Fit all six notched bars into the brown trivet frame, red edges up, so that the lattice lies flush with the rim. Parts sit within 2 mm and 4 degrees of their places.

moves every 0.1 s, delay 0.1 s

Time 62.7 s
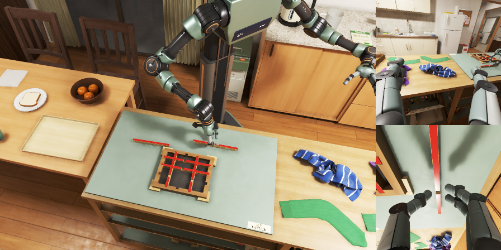C553 R536808459526596494523500597025t500478645i512521647m488521646e466734518 L716753500455511411411499545126t500575645i512426647m488426647e680737602

R499502500
hold
hold
R498506501
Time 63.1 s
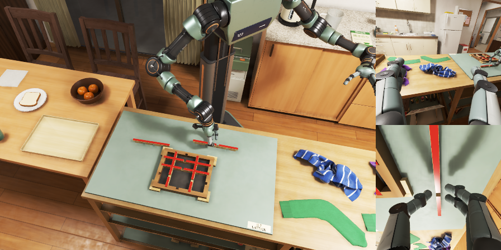C553 R536809459526596494523500597025t500478645i512521647m488521646e467736519 L716753500455511411411499545126t500575645i512426647m488426647e681737602

R498513500
R499515499
R499512499t500503500i500496500m500497500
R499507500t500504500i500495500m500496500
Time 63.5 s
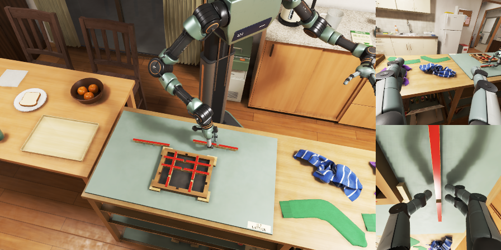C553 R536815459526596494523500597025t500479645i512521647m488521646e470739521 L716753500455511411411499545126t500575645i512426647m488426647e680737602

Ri500495500
R499500501t500504500i500495500m500496500
Rt500504501i500494500m500496501
Rt500504501i500494500m500496501
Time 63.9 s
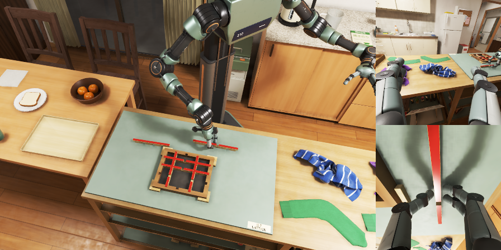C553 R536816459526596494523500597016t500483645i512517647m488516646e471740522 L716753500455511411411499545126t500575645i512426647m488426647e681737602

Rt500504500i500494499m500495500
R499501499t500506499i500493499m500494499
Rt500501499i500493499m500498499
hold
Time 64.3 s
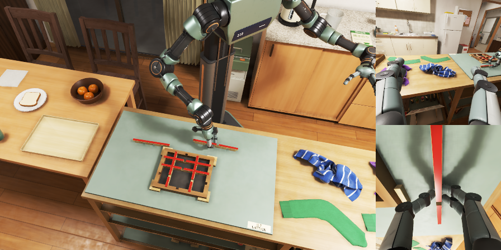C553 R536816459526597494523500597009t500487646i512514647m488513647e471741522 L716753500455511411411499545126t500575645i512426647m488426647e680737601

Rt500507497i500494498m500494498
R499499499t500519491i500486493m500486494
R499490499t500528484i500479489m500478489
R499477500t500529483i500478488m500476488
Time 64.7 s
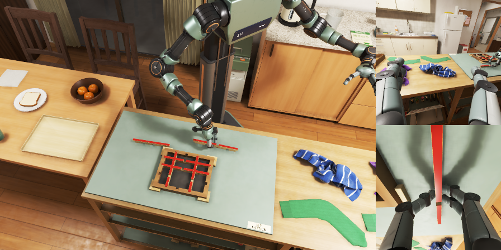C553 R536815459525597494523500597007t500488645i512512646m488512646e471741522 L716753500455511411411499545126t500575645i512426647m488426647e681737601

R498465500500502500500t500524488i500482492m500480491
R497460498500507500500t500520490i500485493m500483493
R493469491500519500500
R488483484501531499500
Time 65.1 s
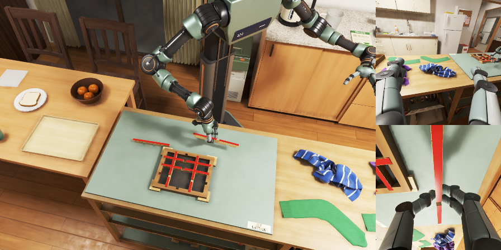C553 R535801457525597492531500595006t500489645i512512646m488512646e462729514 L716753500455511411411499545126t500575645i512426647m488426647e681737602

R485493480501536499500i500484493
R485498480500537499500t500521489i500483492m500482491
R485500480500538499500t500520490i500484493m500483492
R485500480500538500500
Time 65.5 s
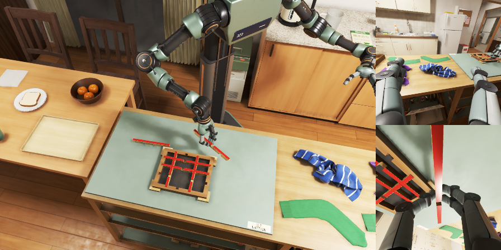C553 R528798448518596481576499566006t500488645i512512646m488511646e458720508 L716753500455511411411499545126t500575645i512426647m488426647e681737602

R485499480500538500500
R485499480500538499500
R486500480500537499500
R486500480500537500500
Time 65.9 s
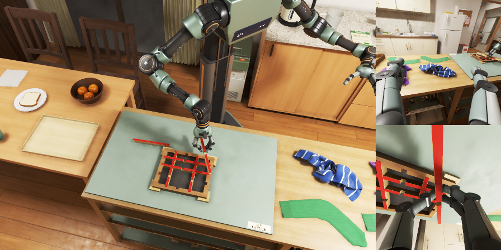C553 R522799439506597475599498514006t500488645i512512646m488511646e461724507 L716753500455511411411499545126t500575645i512426647m488426647e680737602

R485499479499538500500
R485499479499538500500
R486500480499537499500
R486500479499538499500
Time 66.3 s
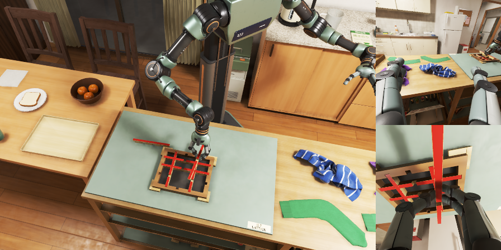C553 R515799430492596475591497459006t500488645i512512646m488511646e468732506 L716753500455511411411499545126t500575645i512426647m488426647e680737602

R485500479500538500500
R485499479499538500500
R485499479499538500500
R485500479499538500500
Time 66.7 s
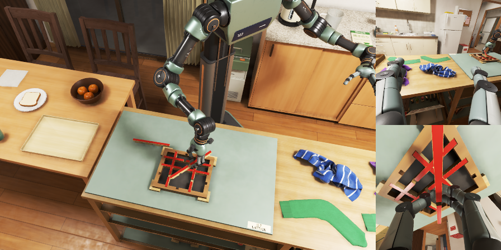C553 R509799421480596483554496416006t500488645i512512646m488511646e478738500 L716753500455511411411499545126t500575645i512426647m488426647e680737602

R485500478499538500500
R485501478499537500500t500521489i500483492m500482491
R486508481499533500500t500524487i500481491m500479490
R488515484499529501500t500521489i500483492m500482491
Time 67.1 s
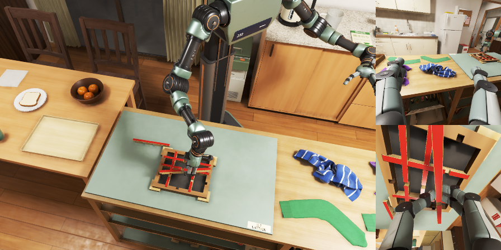C553 R502800411474597496501496400006t500488645i512512646m488511646e489739490 L716753500455511411411499545126t500575645i512426647m488426647e680737602

R493518491499517501500t500524487i500481490m500480490
R497516497499506500500t500526485i500479489m500477489
R499510501t500526486i500479490m500478489
Rt500520490i500484493m500483492
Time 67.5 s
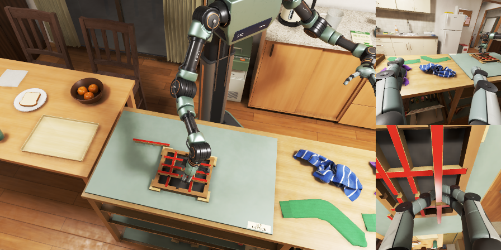C553 R499808407473596501479495402006t500489645i512511646m488511646e497739484 L716753500455511411411499545126t500575645i512426647m488426647e680737602

hold
hold
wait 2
R499501501499500501500
R500502502498500502500
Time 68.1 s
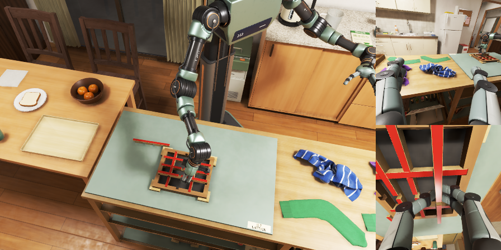C553 R500808408473596501479495402006t500488645i512512646m488511646e498739484 L716753500455511411411499545126t500575645i512426647m488426647e680737602

R500502502
R500502502499500501500
R499502501
R499502501
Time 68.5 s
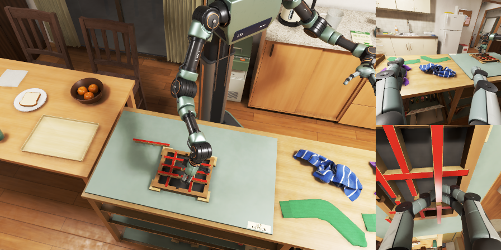C553 R500809408471596499479492402006t500488645i512512646m488511646e498740485 L716753500455511411411499545126t500575645i512426647m488426647e680737602

R500503501
R500503501
hold
R499500501
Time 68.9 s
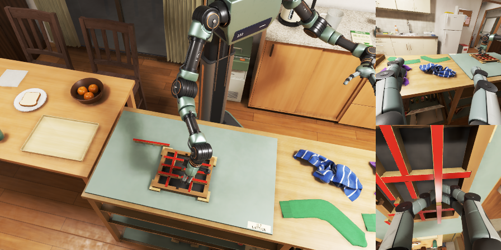C553 R500811408471596499479492402006t500488645i512512646m488511646e499740485 L716753500455511411411499545126t500575645i512426647m488426647e680737602

hold
hold
R500500501
hold
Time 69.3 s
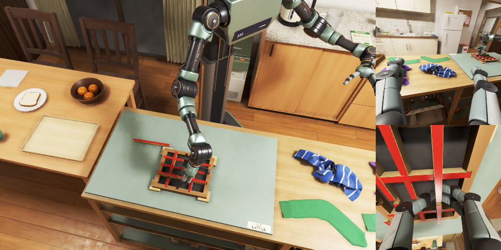C553 R500811408471596499479492402006t500488645i512512646m488511646e499740485 L716753500455511411411499545126t500575645i512426647m488426647e680737602

R500500501
R500500502500500499500
R500501502
R499502501
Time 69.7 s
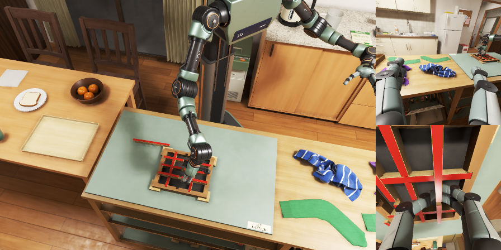C553 R500812408472596499479492402006t500488645i512512646m488511646e499740485 L716753500455511411411499545126t500575645i512426647m488426647e680737602

R499503501
R499503501
R500502501
hold
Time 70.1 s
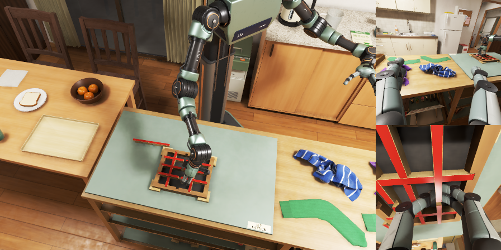C553 R500813408472596499479493402006t500488645i512512646m488511646e499741485 L716753500455511411411499545126t500575645i512426647m488426647e680737602

hold
hold
R499501501
R500503500t500515494i500488495m500487495
R500502500t500505498i500496498m500495498
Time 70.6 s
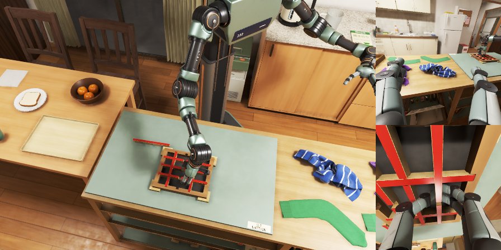C553 R500814408472596499479492402006t500488645i512512646m488511646e500741485 L716753500455511411411499545126t500575645i512426647m488426647e680737602

Rt500499500i500501500m500501500
Rt500498500i500502500m500502500
R499500501t500497500i500503500m500503500
Ri500503500m500503500
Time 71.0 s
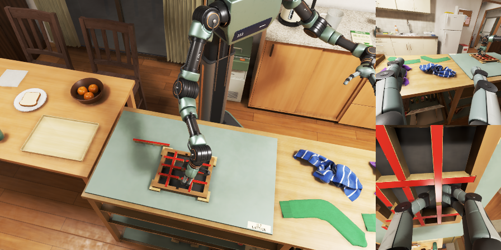C553 R500815408472596499479492402011t500486645i512514647m488513647e500741485 L716753500455511411411499545126t500575645i512426647m488426647e680737602

hold
Ri500503500
R500498501
R500491501
R499482501t500499500
R499474501m500501500
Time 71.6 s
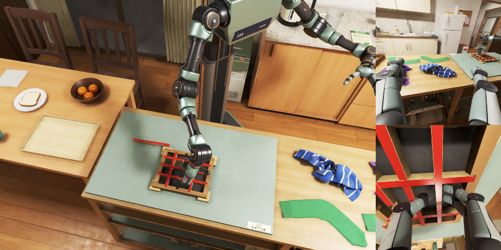C553 R500813408472596499479492402015t500484645i512517646m488516647e499741485 L716753500455511411411499545126t500575645i512426647m488426647e680737602

R499468501t500498500
R499471501
R499478501
R500488501
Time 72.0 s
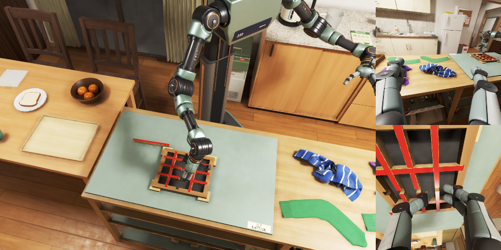C553 R500802408472596498479492402018t500482645i512517646m488517647e494739486 L716753500455511411411499545126t500575645i512426647m488426647e680737602

hold
hold
hold
B500500499
B498502490
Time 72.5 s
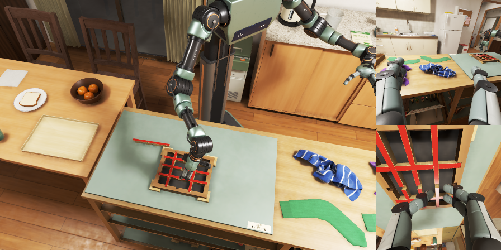C553 R500799408472596499479492402018t500482645i512517646m488517647e493738485 L716753500455511411411499545126t500575645i512426647m488426647e680737602

B494505473
R499498501 B490508456
B488509445
B487510440
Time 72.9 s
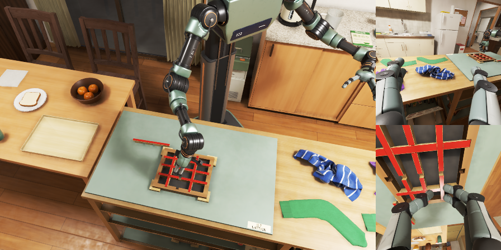C553 R488799416472596501472493404018t500482645i512517646m488517647e487738494 L710754491449511415414499551126t500575645i512426647m488426647e682737596

B488510442
B490509453
B493506469
B497502486
